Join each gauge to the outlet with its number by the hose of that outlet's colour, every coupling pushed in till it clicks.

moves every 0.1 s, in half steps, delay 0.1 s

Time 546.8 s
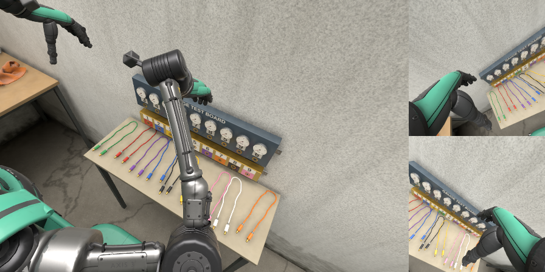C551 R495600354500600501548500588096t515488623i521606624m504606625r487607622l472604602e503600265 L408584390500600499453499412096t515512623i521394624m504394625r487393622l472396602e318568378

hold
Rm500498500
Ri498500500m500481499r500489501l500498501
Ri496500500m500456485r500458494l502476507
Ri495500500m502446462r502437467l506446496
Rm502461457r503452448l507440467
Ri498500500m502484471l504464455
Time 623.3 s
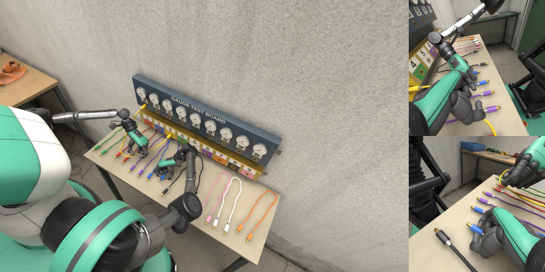C551 R467742373487589456404500528001t519536604i518561605m506544571r490540564l479539557e497677312 L434719389484588456406500534015t517474606i517432608m507456574r490460566l479461559e345661388

Rt504526482i507473480m500500497r500500497l501500497
Rt503524484i506474481m500500497r500500497
Rt502520487i505476484m500500497r500500497l500500498
Rt502516490i505479487m500500497r500501497l500500498
R500494500t502518488i505478485m500500497l500500498
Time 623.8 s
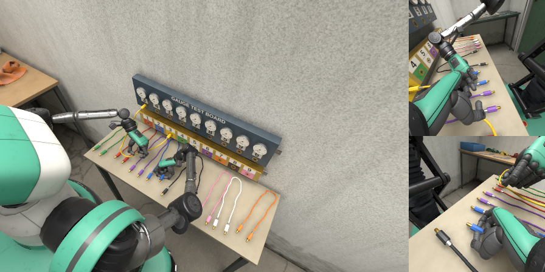C551 R467741373487589456404500528000t518537604i518561606m506544565r490540559l479539553e497677312 L434719389484588456406500534015t517474606i517432608m507456574r490460566l479461559e345661387

R500488498t502515491i504481488m500500497r500501498l500501498
R502476498t501512494i503484491r500501498e516492495
R505468492t501509496i503487493m500501498l500501499 L502498498
R510458481m500501499r499501499l500501499 L509494487500506500500
R515454467m500501500r499501499 L520488476500512500500
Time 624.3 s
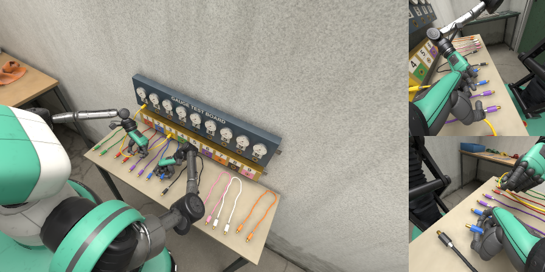C551 R468735371487589456404500528002t517536604i522560607m506545562r490542556l478541551e502676308 L434719389484588456406500535015t517474606i517432608m507456574r490460566l479461559e346661388

R520454456t502512495i499485492r499502499l500501500 L535488467500520500500e541496511
R524460448t503517491i500482489r500501500 L549494464500526500500
R524468450t504520489i500480487 L558512471500528500500
R520476456t505522487i501479485 L557530481500526500500
R515482467t506524485i504477484 L544542492500518500500
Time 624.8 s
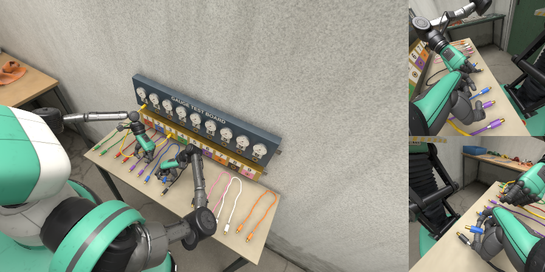C551 R473726359487589456404500528001t516536605i519560606m506545562r490543556l478541551e511675295 L446721382475588460416500554015t517474606i517432608m507456574r490460566l479461559e362663389

R512488475t505520488i504480487r500501499l500501499 L526546498502510500500
R505492486t505516492i503484490m500501498r500501498 L512542501502506500500
R502496494t504512495i502487493 L504532500
R500498498498500500500t503511496i502488494m500500499 L502518500
R500500500m500499501r500500501 L500508500
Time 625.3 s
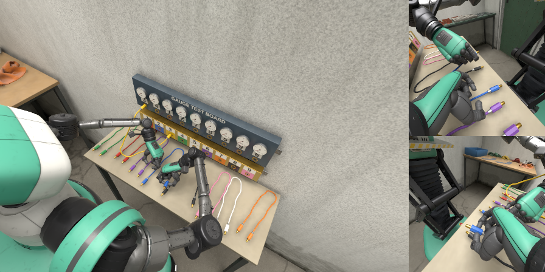C551 R475724356487589455404500528003t518535606i518559607m506546561r490544554l478542550e513675292 L449729382472588462419500559015t517474606i517432608m507456574r490460566l479461559e371666386

hold
Ri502489493m500500501l501500501
Ri502489494m500500501 L498498496
L490498481500504500500
L481498465500508500500
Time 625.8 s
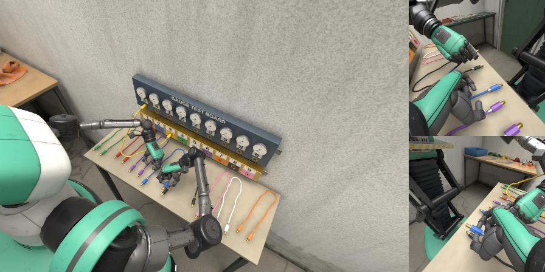C551 R475724356487588455404500528003t518535606i518559607m506545562r490544556l478542551e513675292 L449730381472588462419500559015t517474606i517432608m507456574r490460566l479461559e370667386

L477500462500510500500
L479500466500508500500e478498502
L488498477
L495498492498502500500
hold
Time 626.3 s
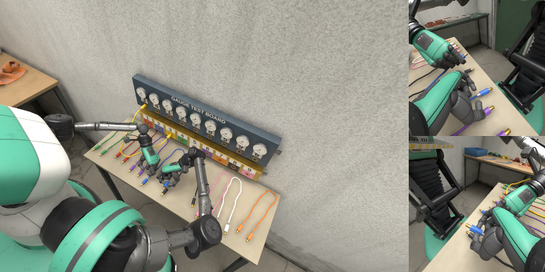C551 R475724356487588455404500528003t518535606i518560607m506545562r490544556l478542551e513675292 L444730373470588464423500564015t517474606i517432608m507456574r490460566l479461559e365667386

hold
L503510486
L506522471
L505532463
L505534467502500498500
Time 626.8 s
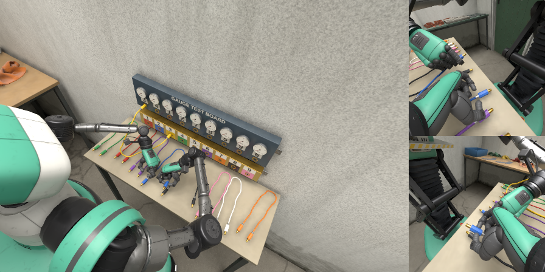C551 R475724356487588455404500528003t518535606i518560607m506545562r490544556l478542551e513675292 L445733370470588464423500564015t517474606i517432608m507456574r490460566l479461559e366669385

L504534476
L503530486
L501524492500500500500
L500518498
L500510500
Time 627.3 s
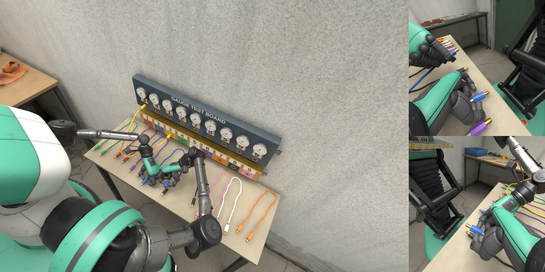C551 R475724356487588455404500528003t518535606i518560607m506545562r490544556l478542551e513675292 L446741365470588464423500564015t518474606i517432607m507456574r490460566l479461559e367672383

hold
Lt499500501
hold
Lt499497501i500502501
L498502500t499492500i500508500
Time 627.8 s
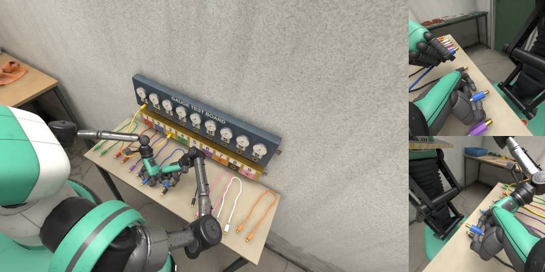C551 R475724356487588455404500528003t518535606i518560607m506545562r490544556l478542551e513675292 L446741365471589464423500564015t518474606i518433607m507456574r490460566l479461559e367672383

Lt500489498i501505498m500500499
L498502500t501481491i503516491m500500497r500500498l500500498
Lt503473483i505523483m500500497r500500497
Lt504474482i506524483m500500497r500500497l501500497
Lt503478487i505522486m500500497r500500497
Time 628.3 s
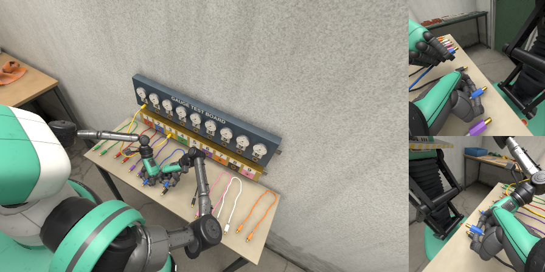C551 R475724356487588455404500528003t518535606i518560607m506545562r490544556l478542551e513675292 L446741365470589464423500564001t519463604i518439606m507456570r490460563l479461557e367672383

Lt502483490i504520488m500500497r500500497l501499498
Lm500500497r500500497l500500498
Lt501487493i504518490m500500497r500500497l500500498
L500498500t501491496i503514493m500500497l500500498
L500494500i503513493m500500497r500499497l500499498
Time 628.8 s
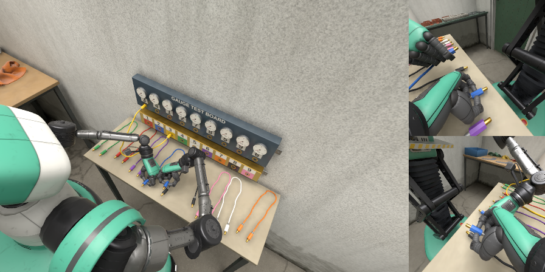C551 R475724356487588455404500528003t518535606i518560607m506545562r490544556l478542551e513675292 L446741365470589464423500564001t518464604i519439606m507456566r490460559l479460554e367672383

L500486500m500500497l500499498
L500472500
L500458500m500499499r499499499l500499499e491480515
L500454500
L500460500
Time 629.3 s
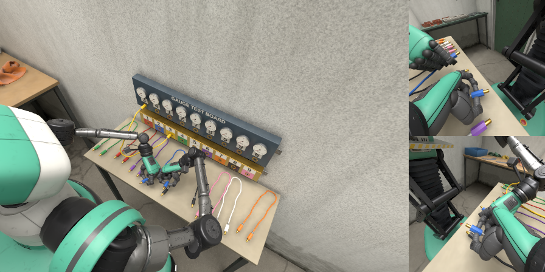C551 R475724356487588455404500528003t518535606i518560607m506545562r490544556l478542551e513675292 L446733365470589464423500564002t517464605i522440607m507455562r490458557l478458551e365669385

L500476500t503490495i498512493r500498499
hold
hold
Lt503490495i502511494
Rt503514493i503487492r500499500l500499500
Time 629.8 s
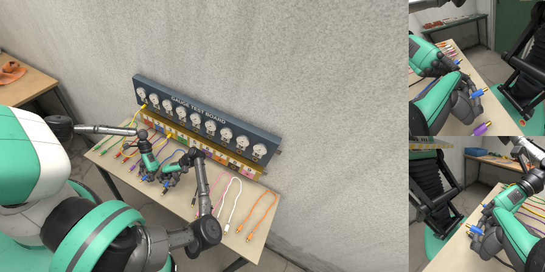C551 R475724356487588455404500528003t518535606i518560607m506545562r490544556l478542551e513675292 L446730365470589464423500564003t518465605i518440606m507455563r490457556l478458551e364668386

Rt503515492i503486491 Lt503488495i503512493
R500496500t503516492i502485491 L500498500t502485494i503515492
R500480500500506500500i501484490 L494490504502492504500
R498460502500512498500 L487478509507480507500
R496442504498524494500 L477468514509468511500
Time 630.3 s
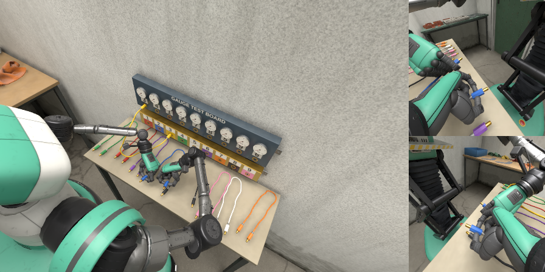C551 R475722356485588455405500531002t519535606i518559607m506545562r490543556l478542551e514674291 L445729366470588464421498561002t519465605i519440607m507455563r490457556l478458551e361667387

R493432509493534493500i503485491e524476480 L469460519511460515500
R489428515491546491500 L464452523512452521500t503484492i503517490
R485428517487556491500 L464448525510444525500t503481489i503519487
R484434519485564491500 L464448527508438527500t504477486i505522485e441450509
R484440521483566491500 L464450527504436530500t504475483i506524482
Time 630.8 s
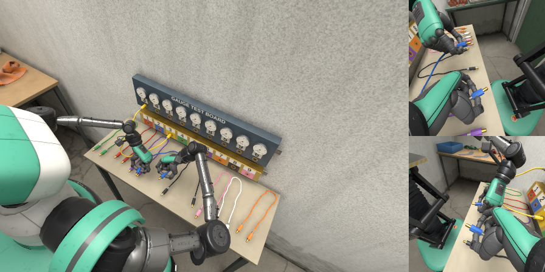C551 R472704359475586456423510563002t519535606i520559607m506545562r490543556l478542551e520668285 L437718371470587460405478524002t519465605i519440607m507455563r490457556l478458551e345657389

R482446524483568491500t503517491i502483489 L466454527501436532500t504472481i506526479
R480448526482568495500 L468458529499436532500
R480452524482568497500 L470462529495436533500t504477485i506523483m500500499r500499499l500499499
R480454524482568499500 L472466528491436531500t504481489i505521486m500499498r500499498l500499498
R480456524482570501500t503516492i502485490 L476470526486434529500t503485492i504517489
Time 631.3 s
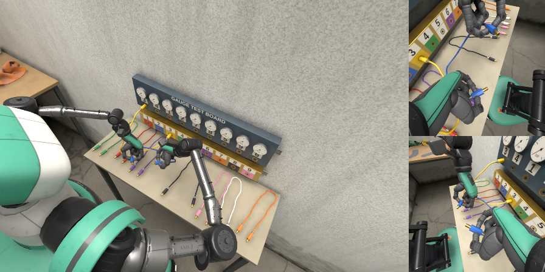C551 R466691366455582464472525593002t519535606i520559607m506545562r490543556l478542551e523664283 L429707378474578444417452472001t519464605i518440607m507455562r490456555l478458550e336648390

R478456524480570506500 L480474526484434527500t502487494i503515491e484476499
R478458522483566507500 L482480528480434526500m500501501r500500501l500500501
R480460522485564507500 L486484527478434524500
R482466520487558509500 L490492527474434522500
R483470517489552509500 L496496526473434518500
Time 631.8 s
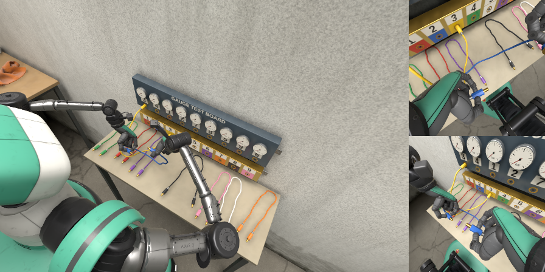C551 R460680373435575486525539588002t519535606i518559607m506545562r490543556l478542551e523662286 L425701384497564423457429444002t519465606i520440607m507455562r490456555l477457550e332645389

R487476515491544509500 L498502526471434514500
R489480511493538509500e499494514 L502506526471434510500
R493486507495528506500 L506512526468434505500
R494490504496520504500 L510516527470434500500e481504490
R496494502498512502500 L512520529470436498500
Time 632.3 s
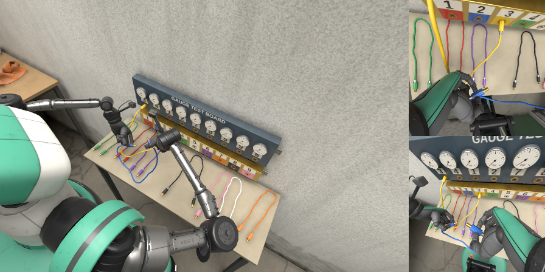C551 R457675376428569504549547573002t519535606i518559607m506545562r490543556l478542551e522661289 L428702391539543419497412453002t519465606i520440607m507455562r490456555l477457550e328646386

L517524531470436496500
R500500500 L521530530471436492500t501483490i502517490m500500501r500501500l501501500
L525532534473436488500
L529534538475438484500t502479488i503519488
L534536541479440484500t503477485i504522485
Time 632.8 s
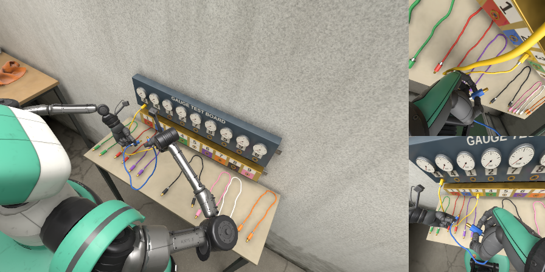C551 R457674377428569507552548571002t519535606i518559607m506545562r490543556l478542551e522661289 L435708400581520445512402481002t518464605i519440607m507455563r490457555l478458550e325651383

L536536543483448483500t504474482i505525482
L536534543487456485500t505472479i506527479
L536530545491466489500t506470477i507529476e527524506
L534526545493476491500e533522507
L527518540498486494500
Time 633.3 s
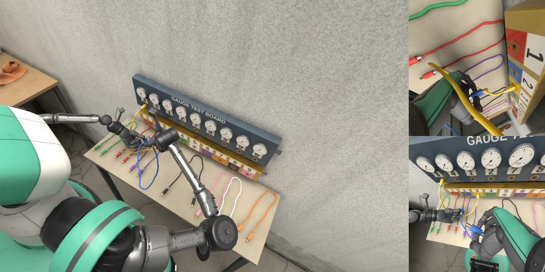C551 R457674377428569506552548571002t519535606i518559607m506545562r490543556l478542551e522662289 L445716413598504480504400498000t517462604i518439607m507455563r490457555l478458550e331658384

L521512530500492498500t505473480i507530477
L511506517t505477484i507528480m500500499r499499499
Lt504481488i506525484m500499497r499499498l500499499
L500498500500500500500t503484491i504521487
L500498500t502488494i503518491m500500499r500499499
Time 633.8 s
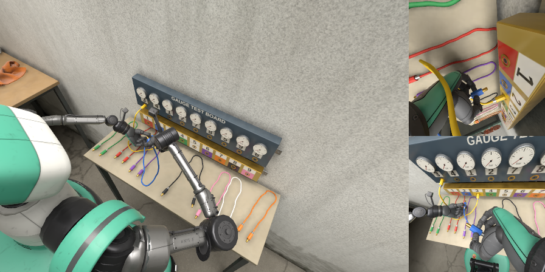C551 R457674377428569506552548571002t519535606i518559607m506545562r490543556l478542551e522661289 L449718419599502485502400499001t517462605i518439608m507454561r490456554l478457550e334660384

Li503517490m500501501r500500501
hold
Lt503486492m500500502l501501501
hold
hold
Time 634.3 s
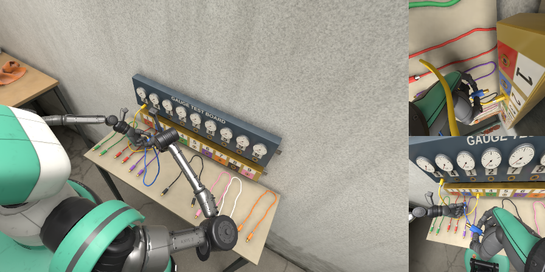C551 R457674377428569506552548571002t519535606i518559607m506545562r490543556l478542551e522661289 L449718419599502485502400499001t517464605i521440608m507455562r490456555l478458550e334660384

hold
hold
hold
L507498513494502502500
L514496529490504505500
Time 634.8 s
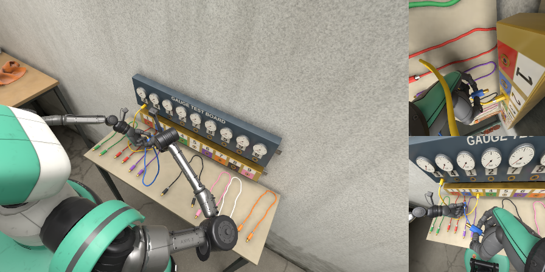C551 R457674377428569506552548571002t519535606i518559607m506545562r490543556l478542551e522661289 L449718419599502485502400500002t517464605i521440608m507454562r490456555l478458550e335660385

L519494535487506507500t504484491i502518488
L517494531489506507500t504486493i501517490
L514494525492504505500
L510498519
L507500511
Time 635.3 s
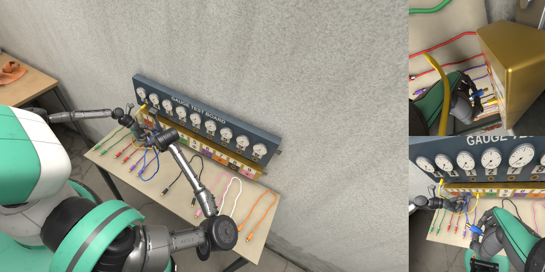C551 R457674377428569506552548571002t519535606i518559607m506545562r490543556l478542551e522661289 L453717426598505480507401508002t518464605i518440608m507454562r490456555l478458550e345661387

L505500508
L504498506
L502498506t502484491i503518488
L502500506t503481489i505521486
L503500508t504478486i505523482
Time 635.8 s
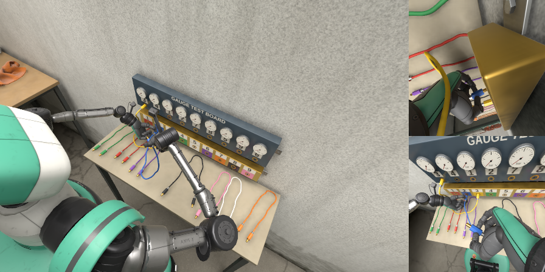C551 R457674377428569506552548571002t519535606i518559607m506545562r490543556l478542551e522661289 L454717428598505480507401508002t518464605i519440608m507454562r490456555l478458550e346661388

Lt505475484i506526480
Lt505473481i507527477
Lt506470478i508529475
Lt506471478
hold
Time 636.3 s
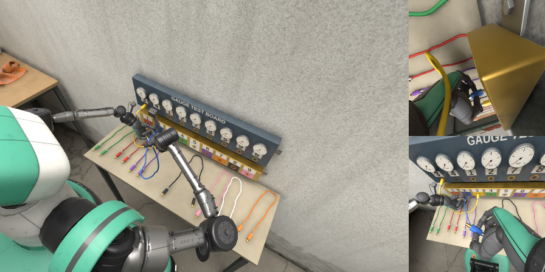C551 R457674376428569507552548571002t519535606i518559607m506545562r490543556l478542551e522661289 L454717428598505480507401508001t517462604i518439607m507454562r490456555l478458550e347661388

Lt506472479i508530475
Rt501516493 L500500504
L498500498
L493500489
L486500477
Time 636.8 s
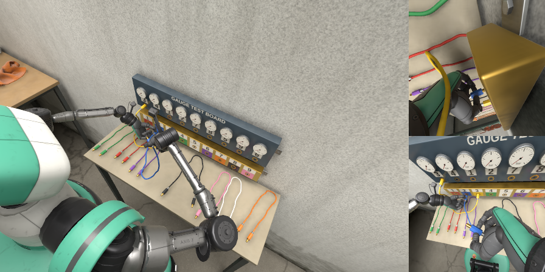C551 R457674377428569506552548571002t518535606i518559607m506545562r490543556l478542551e522661289 L454717428598505481506401508000t517461604i518438607m507454562r490456555l478458550e345661388

L484500473
L488498481
Lt506475482i508530476
Lt505478485i507528479m500500499
Lt504481489i506525484m500499498r500499498l500499499
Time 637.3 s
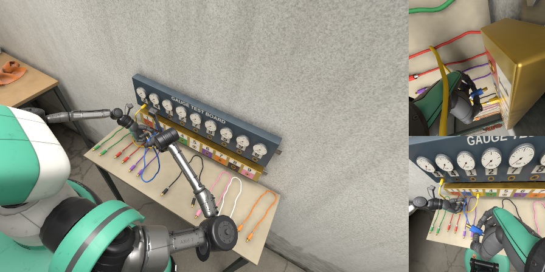C551 R457674377428569506552548571002t518535607i518559607m506545562r490543556l478542551e522661289 L451717424598505481507401508000t518462604i518438607m507454562r490456555l478458550e341660387

Lt502485492i505522487
Lt502489495i504518490m500500499
L504498504508500495500t502488494m500501501r500500501l500500501
Rt503516492i503485491 L507498509513500493500
L509500511517500491500t502486493l501501501
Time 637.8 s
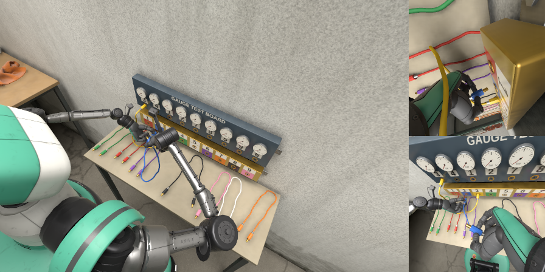C551 R457674377428569506552548571002t518535607i519559607m506545562r490543556l478542551e522661289 L452717425598503481504400503002t518464606i518440607m507454561r490456555l477457550e341661386

L507500511517498491500
L505500508
L502498506504500498500
L504500506
L504500506
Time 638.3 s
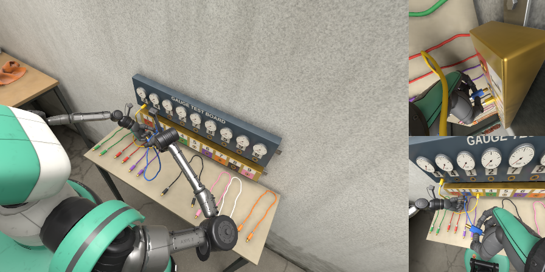C551 R457674377428569506552548571002t518535606i519559607m506545562r490543556l478542551e522661289 L453717427598500481499400495002t518464606i518440607m507455561r490456555l478458550e342663386

L505500508
L503498508
L502498506
L502500504
L502500504
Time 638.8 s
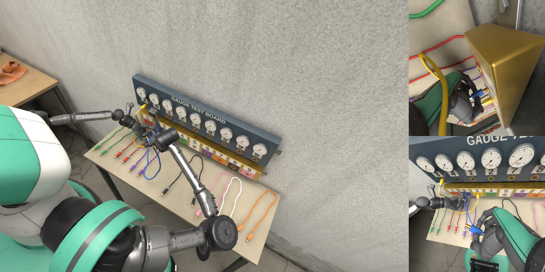C551 R457674377428569506552548571002t518535606i519559607m506545562r490543556l478542551e522661289 L454717428598500481499400496002t518464606i518440607m507455561r490456555l478458550e343663386

hold
Lt502482490i504519487m500500501r500501500
Rt504516492 Lt503479487i505522484
Lt504476485i506524482
Lt504474482i506526479
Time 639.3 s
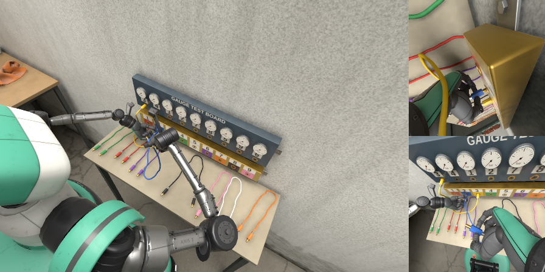C551 R457674377428569506552548571002t518535607i519559607m506545562r490543556l478542551e522661289 L454717429598500482499400496002t518464605i518440607m507455562r490457556l478458550e344663386

Lt505471479i507528476
Lt505470478i508529474
L502498506t505471479
L505498510
L507496513
